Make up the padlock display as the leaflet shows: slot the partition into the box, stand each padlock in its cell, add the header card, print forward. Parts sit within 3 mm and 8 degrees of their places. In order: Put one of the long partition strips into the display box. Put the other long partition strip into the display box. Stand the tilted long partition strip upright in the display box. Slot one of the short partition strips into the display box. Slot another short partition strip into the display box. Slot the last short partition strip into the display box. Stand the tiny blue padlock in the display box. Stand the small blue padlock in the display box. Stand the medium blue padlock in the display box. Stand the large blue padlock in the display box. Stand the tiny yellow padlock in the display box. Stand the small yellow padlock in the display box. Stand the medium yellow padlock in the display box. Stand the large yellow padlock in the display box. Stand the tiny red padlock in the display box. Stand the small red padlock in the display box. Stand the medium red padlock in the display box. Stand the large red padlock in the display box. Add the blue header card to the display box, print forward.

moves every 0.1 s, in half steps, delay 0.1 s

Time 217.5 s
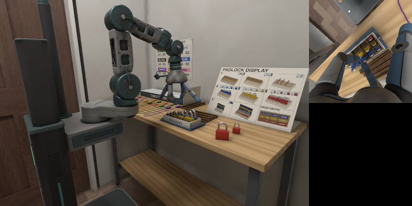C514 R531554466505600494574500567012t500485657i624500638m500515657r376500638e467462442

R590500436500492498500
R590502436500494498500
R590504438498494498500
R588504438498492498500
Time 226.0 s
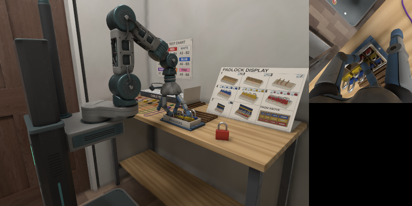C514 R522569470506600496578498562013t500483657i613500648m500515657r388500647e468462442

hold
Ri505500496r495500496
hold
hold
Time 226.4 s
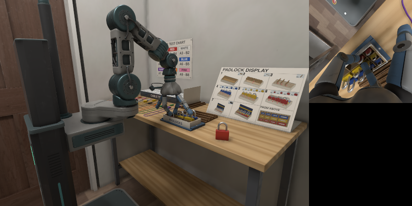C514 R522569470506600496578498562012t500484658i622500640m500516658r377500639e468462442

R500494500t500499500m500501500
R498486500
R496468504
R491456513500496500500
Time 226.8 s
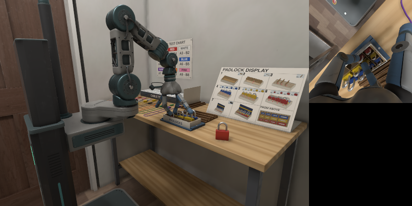C514 R522568470506600496578498562013t500484658i624500638m500516658r376500639e467462441

R471462542502490500500
R449478574502486498500
R438490590502484498500e502502496
R436496593504484500500e518498501
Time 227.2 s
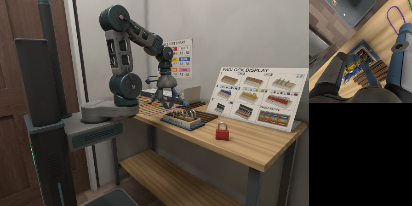C514 R516560478507600497574496567014t500483658i624500638m500516658r376500639e462462439

R436498591506484500500e521498513
R436498595506482500500
R434498595504482500500
R436498593504482502500
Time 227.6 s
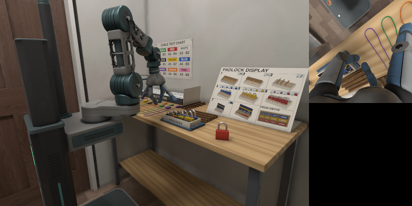C514 R502559498509600501565494576014t500483658i624500638m500516658r376500639e466462441

R436498593504482502500
R436496593506482500500
R436496593506484500500
R436498593506484500500
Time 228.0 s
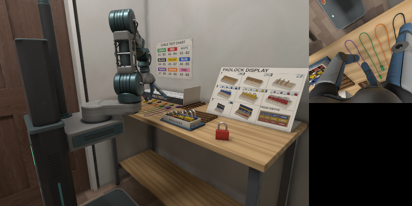C514 R489559518509600505555491583014t500483658i624500638m500516658r376500639e469462452

R436498593504482500500
R436496593504482500500
R436496593506484502500
R436498593506484502500
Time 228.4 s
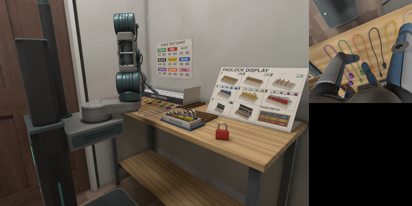C514 R475558538508599508544489589014t500483658i624500638m500516658r376500639e469462468

R436498593506482500500
R436498593506482500500
R436496593506482500500
R436496593504482502500
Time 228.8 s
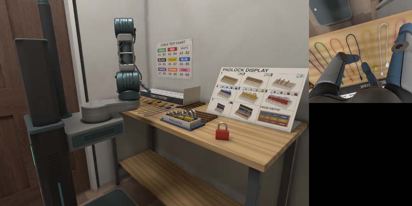C514 R461558558507599512533486593014t500483658i624500638m500516658r376500639e465463485

R436498593504484502500
R438498590506484500500
R440498588506484500500
R445500580506486502500
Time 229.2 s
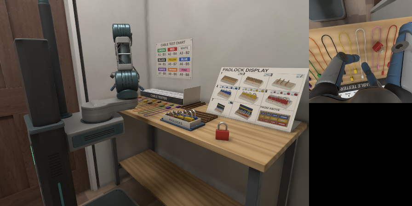C514 R448557578505599516521484596014t500483658i624500638m500516658r376500639e458466502

R462512557504488502500
R478520534504492500500
R491514515
hold
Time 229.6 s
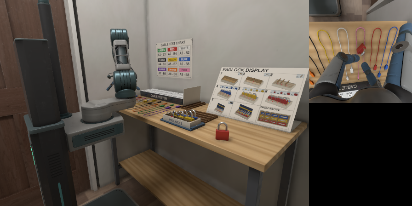C514 R439559591503598518513482598014t500483658i624500638m500516658r376500639e452470513

hold
hold
R492514499500492502500
R486528499500486502500
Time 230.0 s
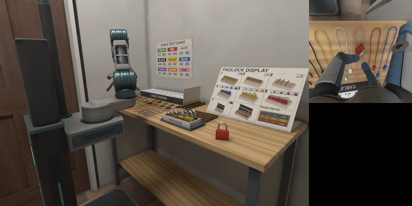C514 R438560591503598519513481597014t500483658i624500638m500516658r376500639e452470513

R490532501
R496528500
R500520500
R500514500
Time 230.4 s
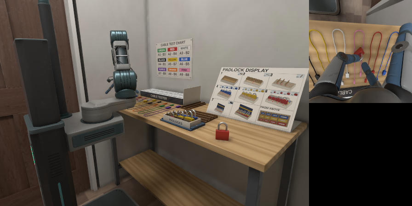C514 R436565591501598519507481598014t500483658i624500638m500516658r376500639e452472515

R500506500
hold
hold
Rt500505500m500495500
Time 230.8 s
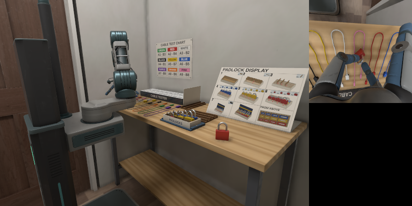C514 R436568591501598519507481598014t500483658i624500638m500516658r376500639e451472516

Rt500505497m500492496
Rt500504500m500496500
Rt500506497i499500501m500491495r501500501
Rt500511494i496500504m500483490r504500503
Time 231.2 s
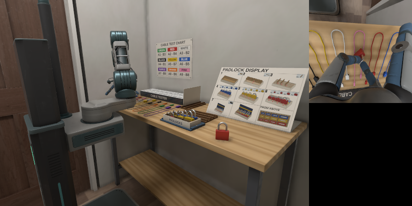C514 R436568591501598519507481598004t500488657i624500638m500511657r376500639e451472516

Rt500515491i493500506m500477485r507500506
Rt500511493i493500506m500482489r507500506
Rt500510495i493500506m500484491r507500505
Rt500505497i493500505m500493495r507500505
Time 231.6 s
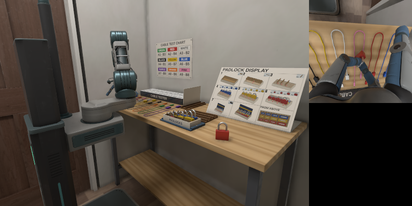C514 R436568591501598519507481598000t500492654i617500644m500502652r383500644e451472516

Ri493500505m500493496r507500505
Rt500496502i510500492m500508505r490500491
Rt500497502i510500492m500507504r488500490
Rt500496502i506500495m500505503r494500495
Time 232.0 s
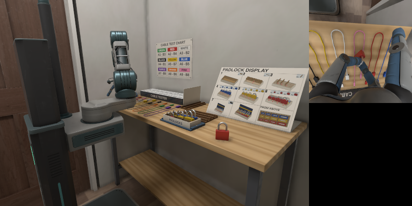C514 R436568591501598519507481598000t500491655i616500645m500505654r384500645e451472516

Rt500497500i499500501m500503500r501500501
Rt500496499m500504499
hold
hold
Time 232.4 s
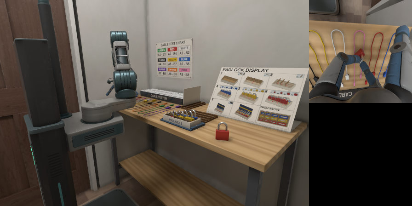C514 R436568591501598519507481598006t500486656i619500643m500511655r381500643e451472516

R500498500
R500490500
R500482500
R500478498t500500501i501500499m500501501r499500499
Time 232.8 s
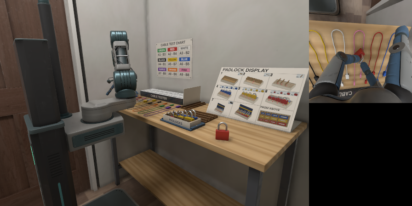C514 R436566591501598519507481598009t500485656i618500643m500513655r382500643e451472516

R500476498t500499501i504500497m500503502r497500497
R500476500t500498501i505500496m500504502r495500496
R500476500m500504502
R500486500i503500497m500503501r497500498
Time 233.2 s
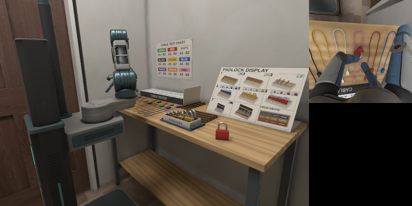C514 R436562591501598519507481598012t500484657i621500641m500515656r379500641e452471514

hold
Rr499500499
Ri501500499
R500502500500498500500m500499500
R502512500500496500500t500503499i499500500m500494498r501500501
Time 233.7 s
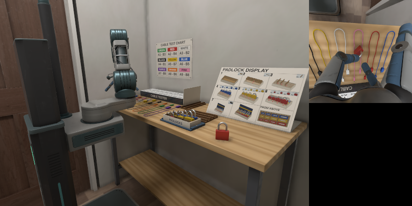C514 R436560591501598519507481598016t500482657i624500639m500518657r376500638e452470513

R502522502500496498500t500499500i500500499m500499500r500500499
R500528502t500504498i499500501m500494497r501500501
R498528500t500500501i501500499m500502501r499500499
R500520500
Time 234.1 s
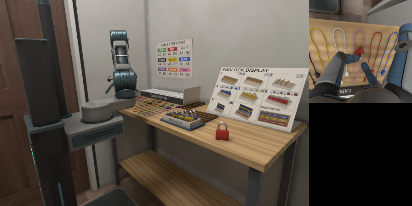C514 R436565592501598519504481598010t500485656i623500639m500513656r376500638e451471515

R502514498
hold
hold
hold
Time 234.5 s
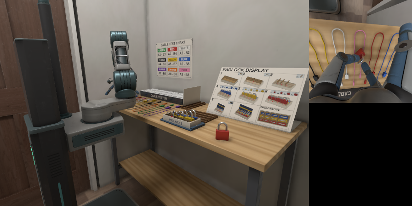C514 R436567591501598519504481598013t500484658i624500638m500516657r376500638e451472516

Rt500502499m500497499r501500501
Rt500508496i498500502m500488494r503500503
Rt500503498i500500501m500496498r501500500
Rt500508496i498500502m500488494r502500502
Rt500513493i494500505m500481488r505500504
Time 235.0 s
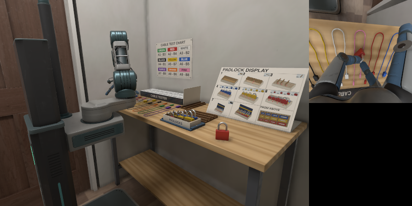C514 R436567591501598519504481598004t500488655i623500639m500511655r377500639e451472516

Rt500515491i493500506m500477485r507500506
Ri493500505r507500505
Ri493500505r507500505
Rt500514492i493500505r507500505
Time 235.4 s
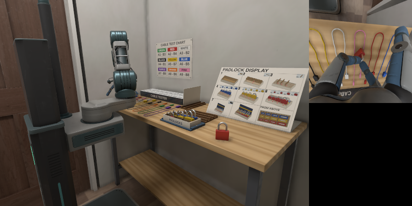C514 R436567591501598519504481598000t500490655i616500645m500509654r384500645e451472516

Ri493500505r507500505
Ri493500505r507500505
R502488496t500511494i493500504m500482489r507500504
R507470489500504500500t500510495i493500504m500485491r507500504
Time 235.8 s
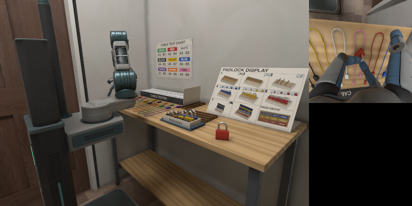C514 R436567591501598519504481598000t500490655i609500650m500509654r391500650e451472516

R524462468500512500500t500508496i493500504m500487492
R544470437500520500500i493500503m500488493r505500503
R560478416500524500500t500507496m500489494r504500502
R564482407500524500500i497500501m500490494
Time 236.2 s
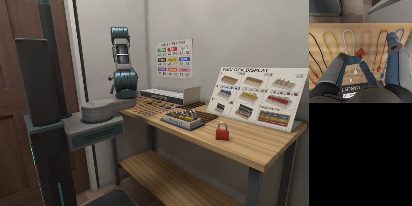C514 R443561582503598519514481597001t500489655i599500655m500509655r399500654e455468508

R564484407498524500500
R566484407498524500500t500507497m500490494r502500500
R566482409498524502500
R564482409498524502500t500506497r501500500
